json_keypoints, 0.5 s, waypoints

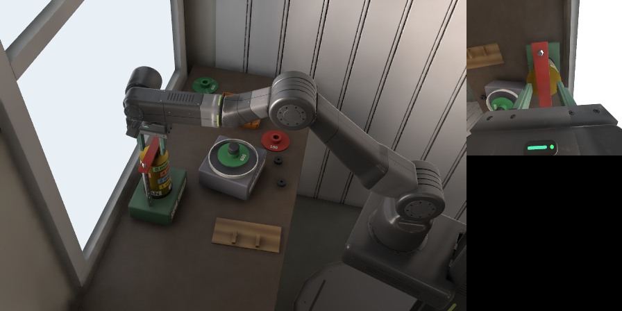R 742 208 245, 0 0 -100, 96 29 0, 50. Camera 124 905 1250, 31 -59 -75, -87 -50 3
{"arm": {"points": [741.8, 208.1, 365.3, 708.0, 198.4, 245.3, 775.1, 218.4, 245.2]}}

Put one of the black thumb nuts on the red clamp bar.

{"arm": {"points": [727.2, 201.9, 398.2, 692.4, 194.1, 278.4, 760.7, 209.8, 278.0]}}
